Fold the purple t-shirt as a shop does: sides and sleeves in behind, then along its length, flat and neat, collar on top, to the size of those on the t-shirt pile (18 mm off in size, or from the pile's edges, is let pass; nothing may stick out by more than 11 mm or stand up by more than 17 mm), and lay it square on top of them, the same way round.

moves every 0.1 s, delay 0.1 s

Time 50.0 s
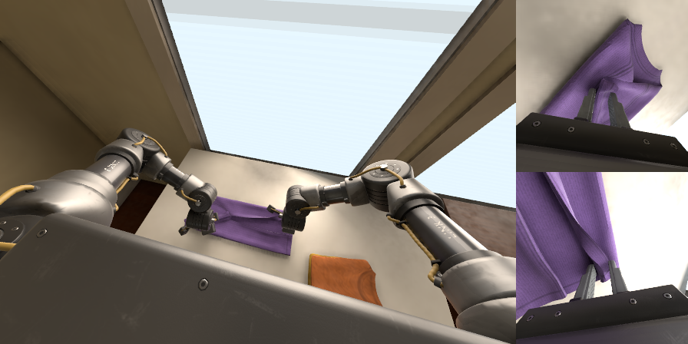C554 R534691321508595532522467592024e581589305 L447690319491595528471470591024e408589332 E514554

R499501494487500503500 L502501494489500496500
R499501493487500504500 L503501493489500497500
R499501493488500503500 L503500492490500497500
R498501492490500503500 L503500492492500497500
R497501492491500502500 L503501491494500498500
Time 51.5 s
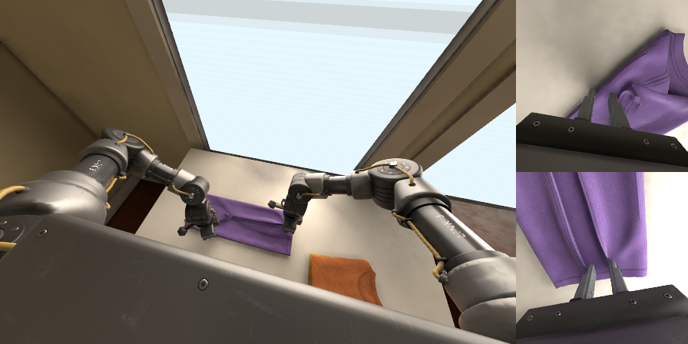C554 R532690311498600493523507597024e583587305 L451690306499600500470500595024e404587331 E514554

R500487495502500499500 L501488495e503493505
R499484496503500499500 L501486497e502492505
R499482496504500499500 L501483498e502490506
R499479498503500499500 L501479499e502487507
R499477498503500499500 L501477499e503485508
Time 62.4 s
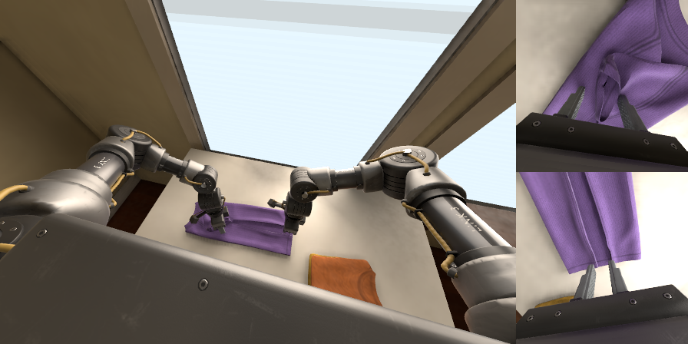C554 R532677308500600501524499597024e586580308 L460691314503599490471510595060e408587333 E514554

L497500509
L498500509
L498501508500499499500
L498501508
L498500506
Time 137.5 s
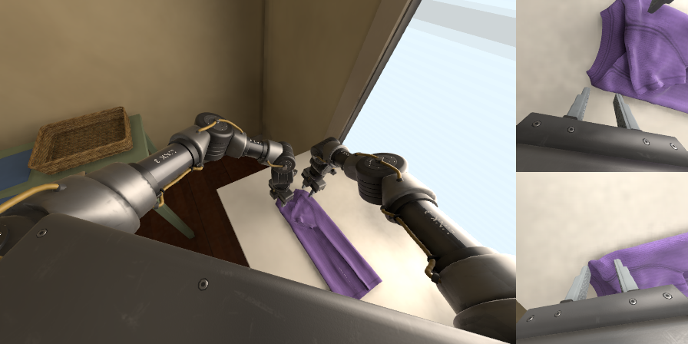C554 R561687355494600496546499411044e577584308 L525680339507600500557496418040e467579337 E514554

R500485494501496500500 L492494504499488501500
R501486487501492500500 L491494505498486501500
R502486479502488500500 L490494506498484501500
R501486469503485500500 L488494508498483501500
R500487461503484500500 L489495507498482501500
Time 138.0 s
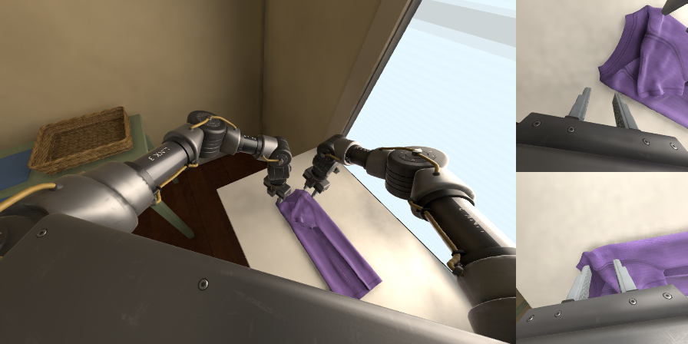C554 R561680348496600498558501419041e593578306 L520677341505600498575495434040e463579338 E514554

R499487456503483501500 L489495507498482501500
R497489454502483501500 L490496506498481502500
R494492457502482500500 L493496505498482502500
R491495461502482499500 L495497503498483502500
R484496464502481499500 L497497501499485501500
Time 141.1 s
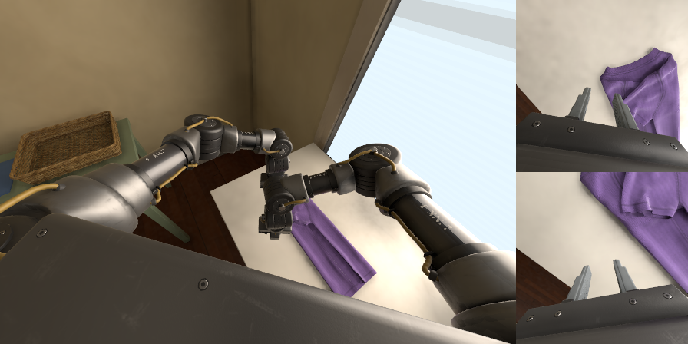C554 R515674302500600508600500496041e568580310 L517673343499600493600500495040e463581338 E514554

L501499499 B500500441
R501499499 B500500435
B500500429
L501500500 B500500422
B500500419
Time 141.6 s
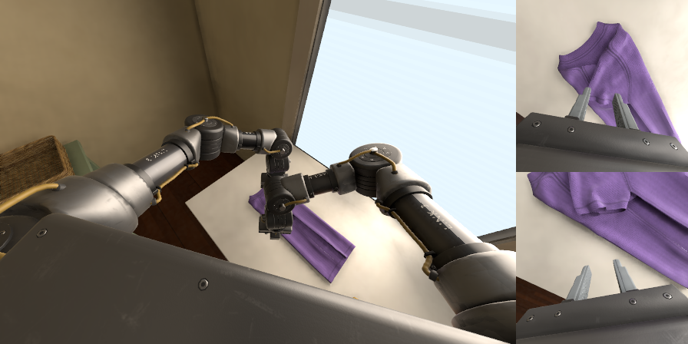C554 R515674301500600508600500496041e569580310 L517673343499600493600500495040e463581338 E514554

B500500416
B500500414
B500500414
B500500414
B500500415
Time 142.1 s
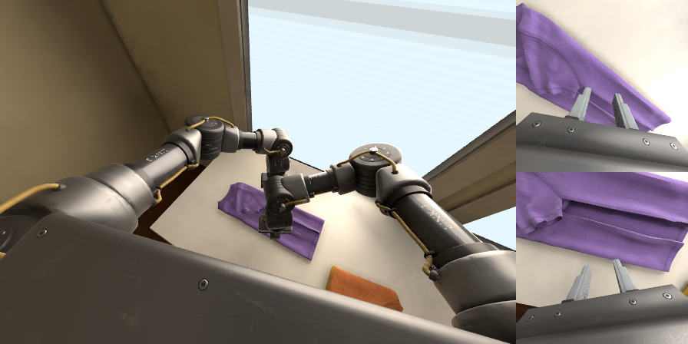C554 R515674301500600508600500496041e568580310 L517673343499600493600500495040e463581338 E514554

B500500418
R500500500 B500500422
B500500427
B500500433
B500500440
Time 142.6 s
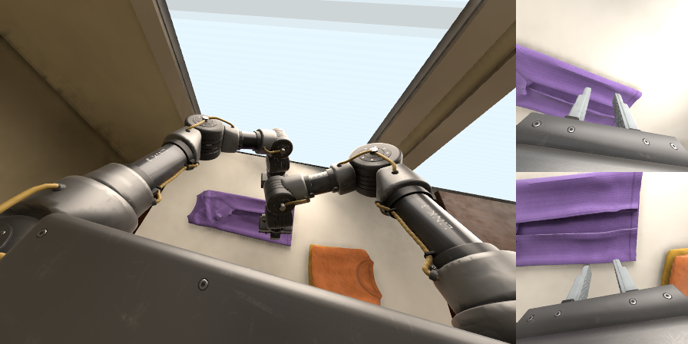C554 R515674302500600508600500496041e568580310 L517673343499600493600501495040e463581338 E514554

B500500447
B500500456
R499500500 B500500466
L498500500 B500500475
B500500484
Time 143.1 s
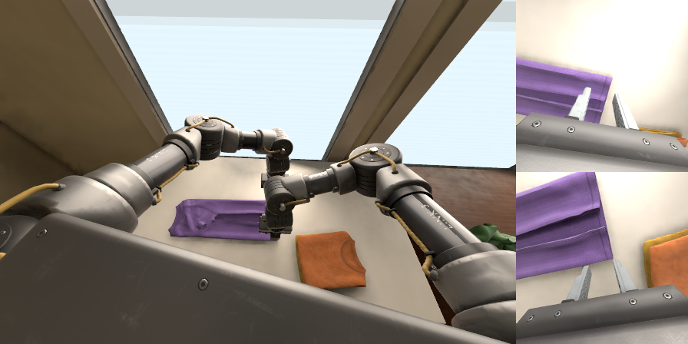C554 R515674302500600508600500496041e568580310 L517673343499600493600501495040e463581338 E514554

R498500500 L498500500
hold
hold
hold
hold
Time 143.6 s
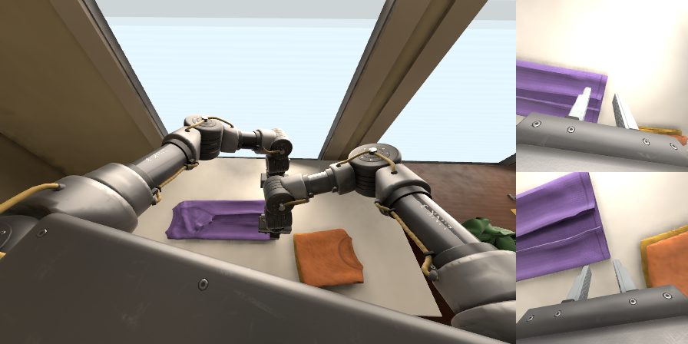C554 R515674302500600508600500496041e568580310 L517673343499600493600500495040e463581338 E514554

R500501500 L500501500
R498506500 L496507500
R496512500499499500500 L491514500501499500500
R495519500498499500500 L489521499
R495523501498499500500 L491525499501499499500
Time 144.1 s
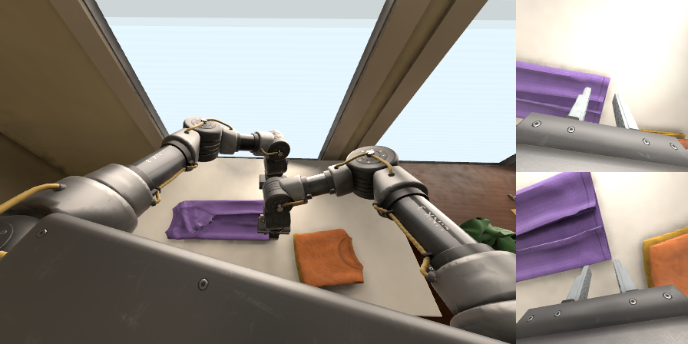C554 R514678302500600507600500496041e567583309 L514678343499600494600501496040e461584337 E514554

R497525500 L495527500
R499524500 L498526500
R501522499 L500522500
R501519500 L500519499
R500512500 L500511500
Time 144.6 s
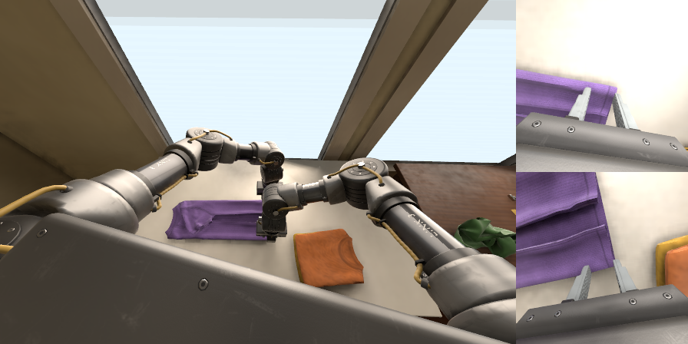C554 R513689302500600505600500497041e566590306 L513689343500600494600500497040e461590334 E514554

hold
hold
hold
R501500499
R501502499 L500502500
R500504500 L500504500
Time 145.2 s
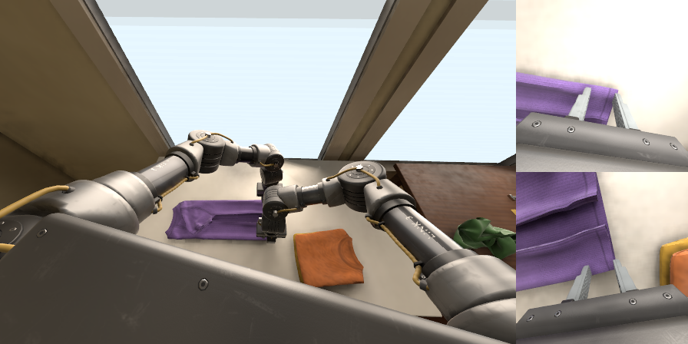C554 R513690302500600506600500497041e566591305 L513690343500600495600500497040e462591334 E514554

R500506500 L500507499
R500507500499500500497 L500507500
R500507500499500500496 L499506500501499501500
R500506500500500500509 L500505500
L500504499
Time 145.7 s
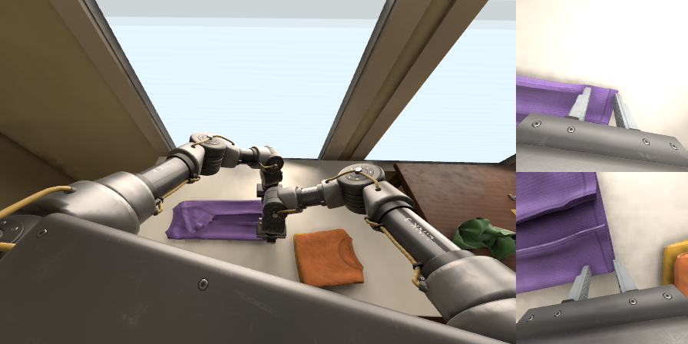C554 R513693302500600505600500497037e565593304 L513693343500600495600500497040e463592333 E514554

R500502500500500500500
R500502500
hold
hold
hold
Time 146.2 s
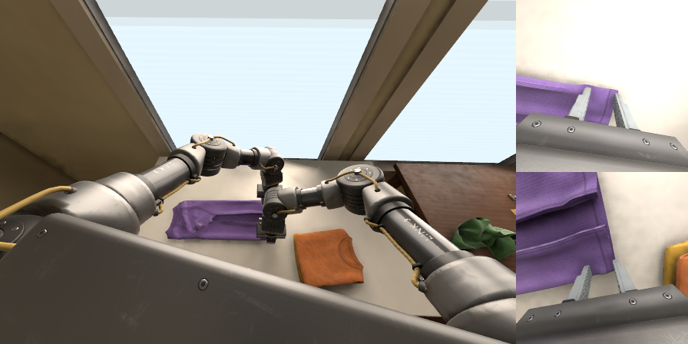C554 R513693302500600505600500497040e565593305 L513693343500600496600500497040e463593333 E514554

hold
R502502500500500500497 L501502500500500500495
R504502500 L503502499
R505502500 L505502499
R505502500500500500497 L505503499499500500495
L503503500499500500495
R502502500500500500497 L501503500500500500495
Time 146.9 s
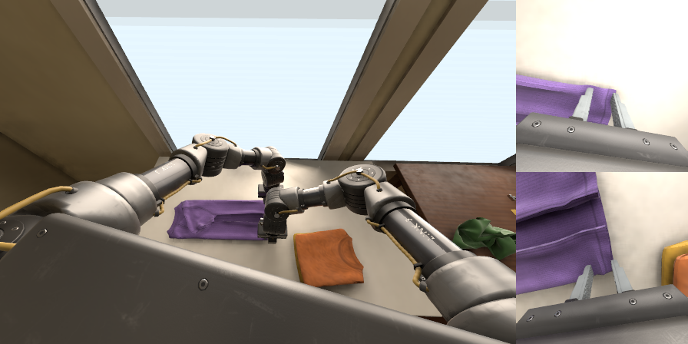C554 R514693302500600505600500497034e567593305 L515693343500600495600500498030e465593332 E514554

hold
R501502500500500500497
hold
hold
hold
R501502500500500500497 L500502500500500500495
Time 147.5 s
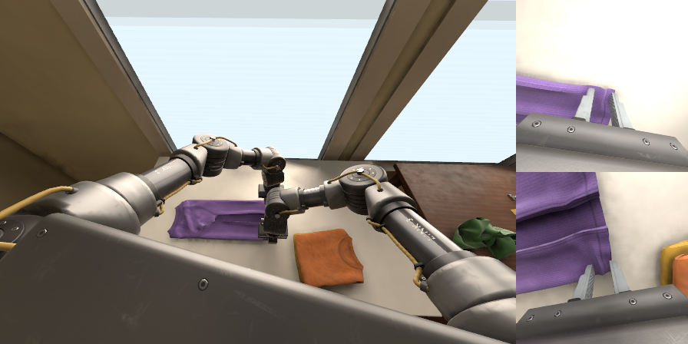C554 R514693302500600505600500497028e567593305 L515693343500600495600500497028e465593332 E514554

R502502500 L501503500
R504502500499500500497 L503503500
R504502500 L503503499500500501495
R504502500500500500497
L501503500500500500497
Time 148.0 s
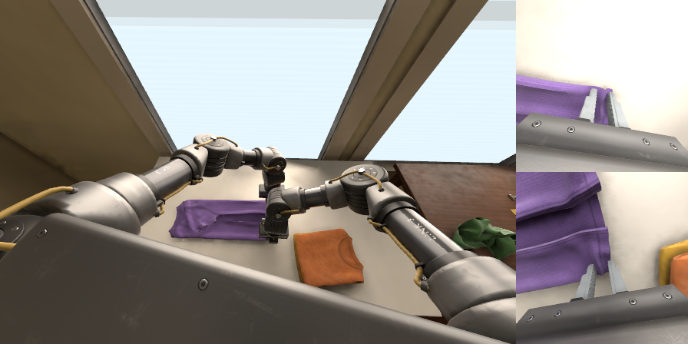C554 R515693302500600505600500497021e568593305 L516693343500600496600500497019e466593332 E514554

R502502500500500500497
hold
hold
R501502501500500500495 L500503500499500500495
R502502501 L502502500
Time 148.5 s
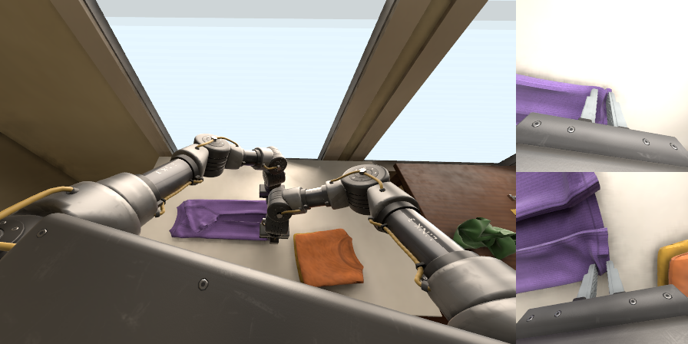C554 R516693302500600505600500497014e569593305 L516693343500600496600500497013e466593332 E514554

R503502501500500500496 L503502499500500501496
R504502500 L504503499
R504502500500500500497 L503503499500501500497
L502502500
R503502501500500499497
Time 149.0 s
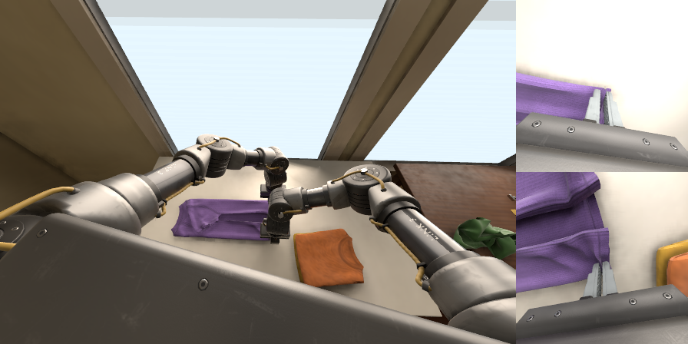C554 R517693302499600505600501497005e570593305 L517693343499600495600500497008e467593331 E514554

R502502501
L501503500500500500497
L501503500500500500505
L501503500500500500505
R501502501500500500505
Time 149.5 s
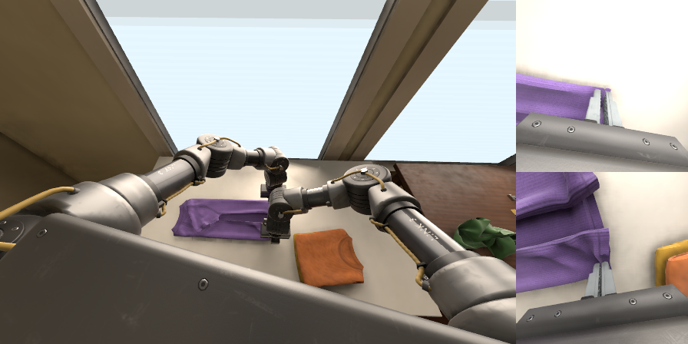C554 R517693302500600505600500497002e569593305 L517693343499600495600500497007e468593331 E514554

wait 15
L500502500
R502499501 L501499500
R502495500 L501496500
R503490500 L502491500
R503485500 L503487500
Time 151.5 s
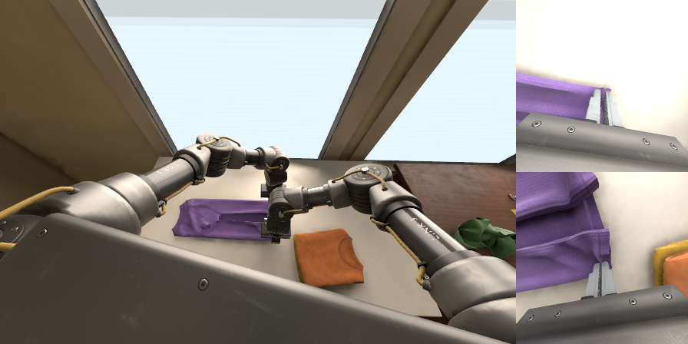C554 R517692301500600505600500497002e570592305 L517692342500600495600500497007e467592332 E514554

R505482500 L505483500500499499500
R506481500 L507481500500499497500
R509480500 L509480499500500497500
R510481499 L510481499500500497500
R510482499 L510482499500500497500
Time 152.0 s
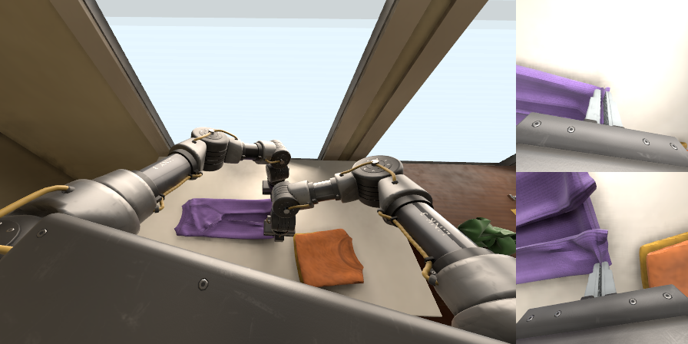C554 R521683302500600505600500497002e574586307 L521683342503600495600497497007e465588334 E514554

R509485499 L509484500
R506490500 L506490500
hold
hold
hold
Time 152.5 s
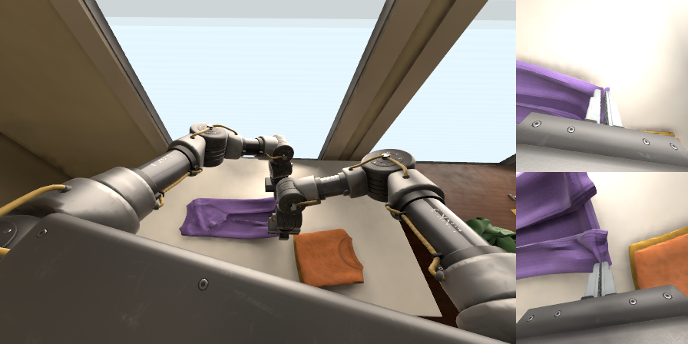C554 R523679301500600505600500497002e577583308 L523679342505600495600495498007e465586335 E514554

hold
hold
L500500499
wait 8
R504496500 L504496500499500499500
R507492499 L508491500499500498500
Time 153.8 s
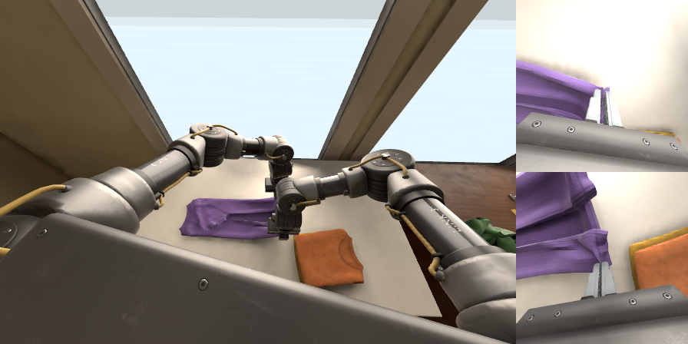C554 R523679301500600505600500497002e577583308 L523679342505600495600495498007e465586335 E514554

R511488499 L512487500500500497500
R514486499 L514486499500500497500
R516484499 L516485499500500497500
R517484499 L518483499499501497500
R518483499 L519482499500501496500
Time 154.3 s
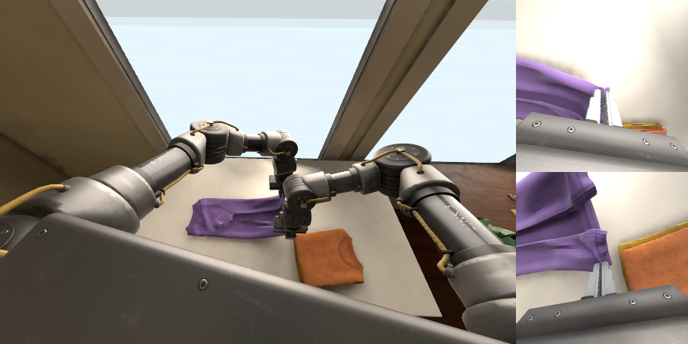C554 R530672301500600505600500497002e584578309 L530672342510599494599490497007e467582336 E514554

R519482499 L520481499500500496500
R521481499 L521481499500500496500
R522481499 L522481499499500496500
R522482499 L521482499499500496500
R521482499e520480498 L522482500500500495500
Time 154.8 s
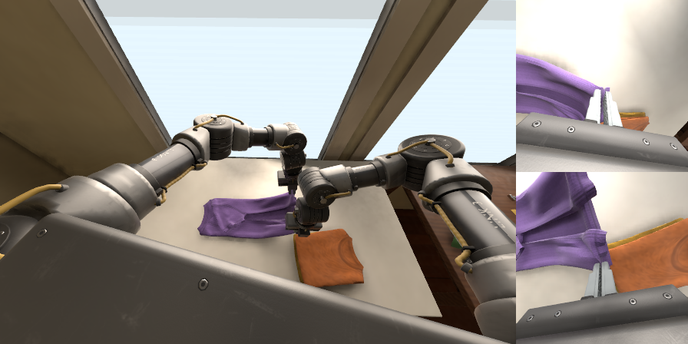C554 R539663301500600505600500497002e594571308 L539663342516599493599484497007e471578336 E514554

R520483499e517473500 L521482499500500496500
R520484499e514470500 L520483499500500496500
R519485499e515476498 L519485499500500496500
R518486499e517481496 L518486500500500496500
R516488500e516486495 L515488500500500497500
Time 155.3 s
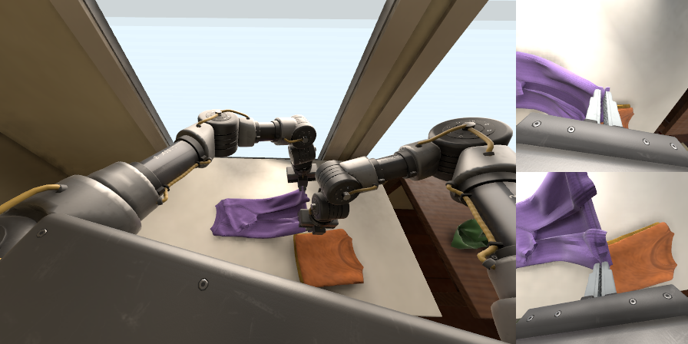C554 R548656300500600505600500497002e601559308 L549656341522597493597477497007e476575336 E514554

R513490500e514490495 L513490500500499498500
R508494499e509496496 L508495499
Re503497499 L504497499500500499500
hold
hold
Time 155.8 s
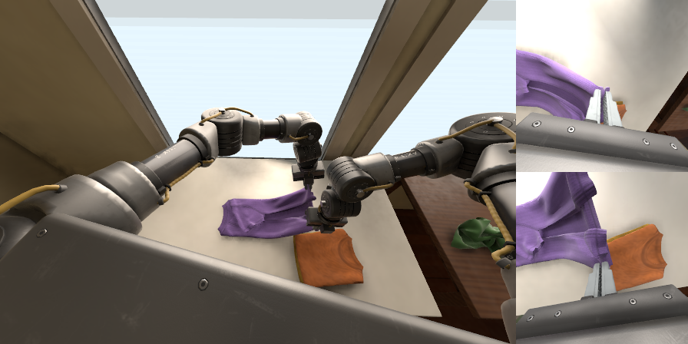C554 R552653300500600505600500497002e605556306 L552653341524597494597475498007e477573335 E514554

hold
hold
L500500500
R496497500 L496497500
R489492501 L490493501500500501500
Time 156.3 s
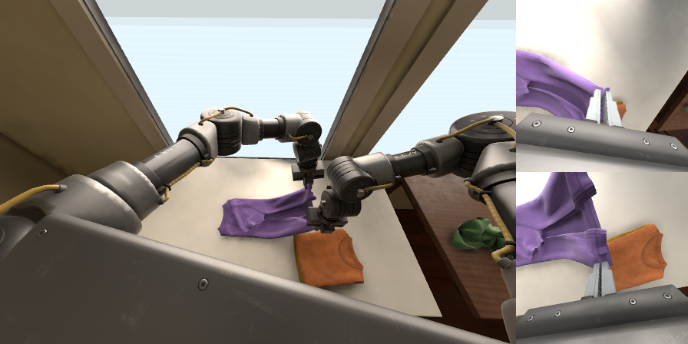C554 R552653300500600505600500497002e604556307 L552653341524597493597476497007e477573335 E514554

R481487501 L483488501
R475484501 L477485501500500501500e480490511
R471483500 L473484501500500501500e476482514
R468483501 L470484501500500502500e475478514
R465485501e459477511 L468485501500500502500e473479513
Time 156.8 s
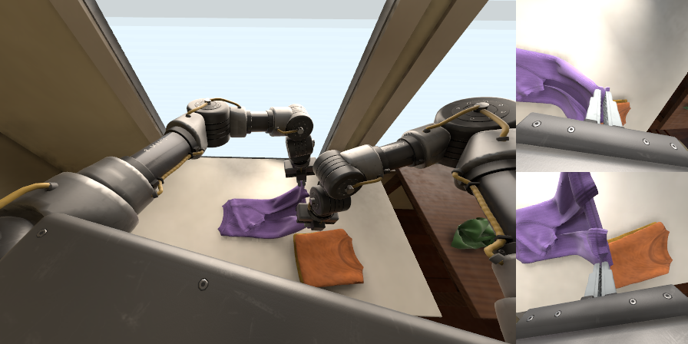C554 R541646301500600505600500497002e593551311 L542647342523597494597477498007e467567341 E514554

R463486501e456476511 L465486501500500502500e471481512
R461488502501499501500e457482508 L463489501500500502500
R459490501 L461490502500500502500e468484509
R458492501 L461492501500500503500e470481508
R460494501500500501500 L462492502
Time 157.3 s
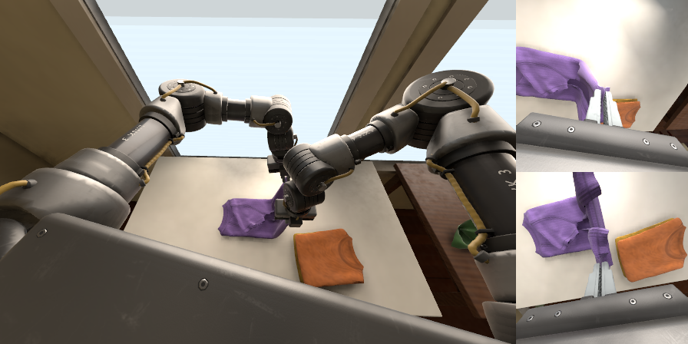C554 R522641301500600506600501498002e573544315 L525641342519598495598480498007e453559345 E514554

R461497500500500502500 L461496500499500502500
R463498501500500503500 L461497501
R465500501 L462499501
R468501501500500502500 L464501502500500501500
R472501501500500502500 L468501501
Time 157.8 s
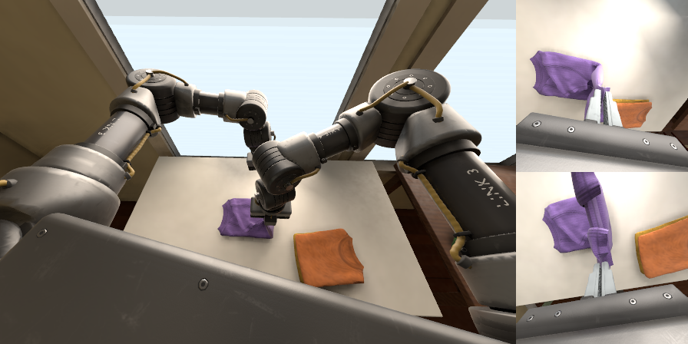C554 R505640302497600505600503498002e559544315 L507640343518598494598482498007e436557346 E514554

R476501501 L472502501
R483501500500500502500 L480502500
L489501500
hold
R501500500
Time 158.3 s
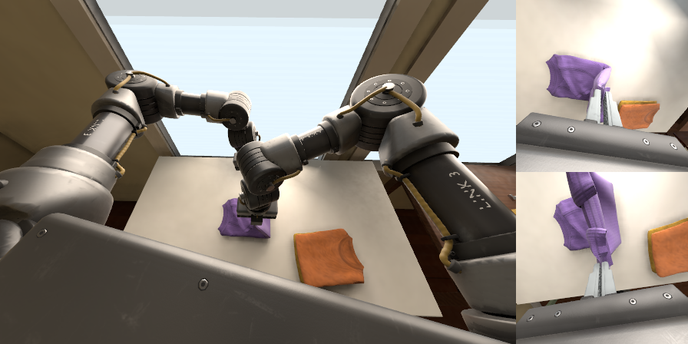C554 R498640302495600505600505497002e555546315 L499640343517598494598483498007e428557346 E514554

L501500500
hold
hold
hold
hold
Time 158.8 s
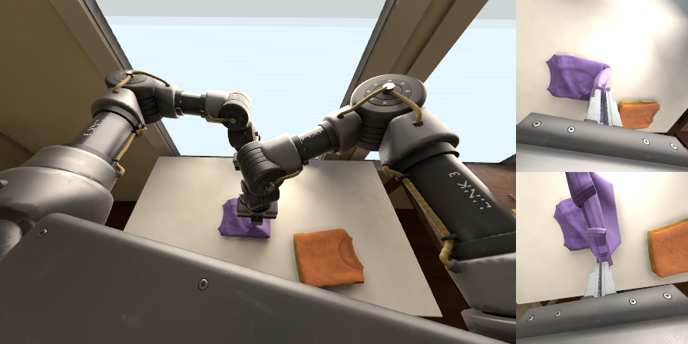C554 R498640302495600505600506497002e555546315 L498640343517598494598483498007e428557346 E514554

hold
L501500500
R501500500 L502500500500501500500 B500500501
R502500500500501500500 L503500500 B500500504
L503500500500501500500 B500500507
R502500500 L503500500500501500500 B500500511
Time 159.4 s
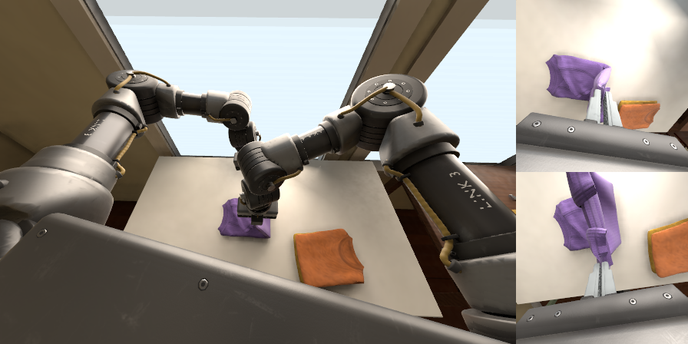C554 R499640302495600505600506497002e555546315 L499640343517598494598483497007e429557346 E514554

R503500499500501500500 L505499499 B500500513
R505500499500502500500 L507499499500502500500 B500500515
R507500499500503500500 L510499499500502500500 B500500517
R509500500500503500500 L513500500500503500500 B500500519
R510500500500503500500 L515500499500503500500 B500500521
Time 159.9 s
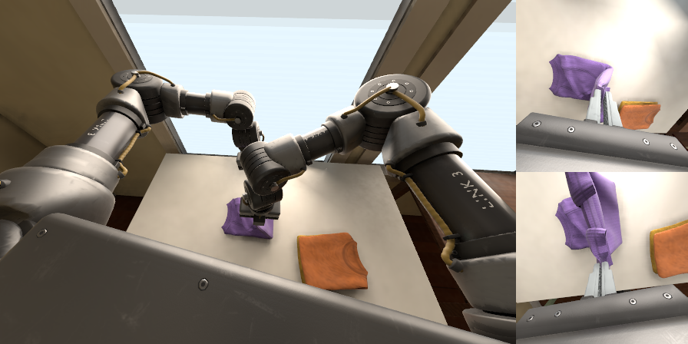C554 R501640302495600506600506494002e557546316 L502640343517598493598483494007e432557346 E514554

R511500499500503500500 L517500499500504500500 B500500522
R512500498500504500500 L518500498500504500500 B500500523
R513499498500505500500 L520500498501505500500 B500500524
R514499498500505500500 L521500498501505500500 B500500524
R515500498500505499500e509496500 L522499497500505500500 B500500525
